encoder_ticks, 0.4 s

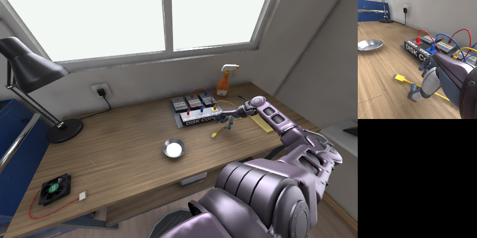R joints -41 64 44 77 119 -75 -34, 299 -484 38, -7 56 -83, 99 12 0, 26, tips 13 13 90, 13 66 91, 6 37 62, -8 34 56, -18 32 50. Torso joints 601. Base. Head -39 46. Camera 112 -54 524, 54 -43 -72, -62 -78 0
1578,2771,2554,2924,3404,1193,1661,26,13,13,90,13,66,91,6,37,62,-8,34,56,-18,32,50,601,0,0,2048,1609,2570

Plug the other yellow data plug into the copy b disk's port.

1518,2719,2543,3059,3359,1307,1695,19,13,17,90,13,61,91,6,37,62,-8,34,56,-17,32,50,602,0,0,2048,1608,2570
